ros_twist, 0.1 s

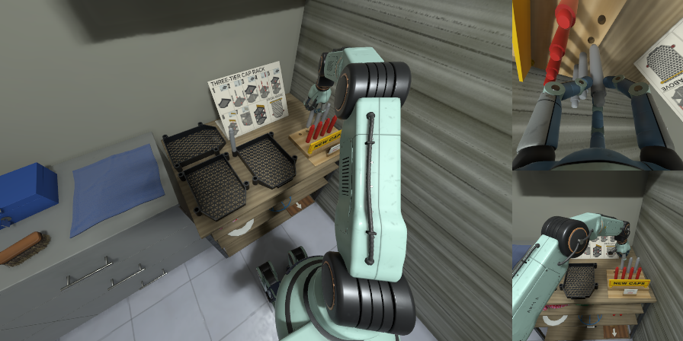R 607 -364 176, 28 -22 -94, 96 15 25, 19, tips 0 -17 147, 15 9 147, -15 9 146. Base. Camera 41 182 691, 53 -22 -82, -39 -92 0

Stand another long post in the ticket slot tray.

twist: {linear: {x: 0.038, y: 0.176, z: 0.138}, angular: {x: 0.03, y: 0.07, z: 0.12}}
gripper: {position: 0.004}
thumb: {thumb_x: 0.000, thumb_y: 0.000, thumb_z: 0.000}
index: {index_x: 0.000, index_y: 0.000, index_z: 0.000}
middle: {middle_x: 0.000, middle_y: 0.000, middle_z: 0.000}
cmd_vel: {linear: {x: 0.000, y: 0.000}, angular: {z: 0.00}}
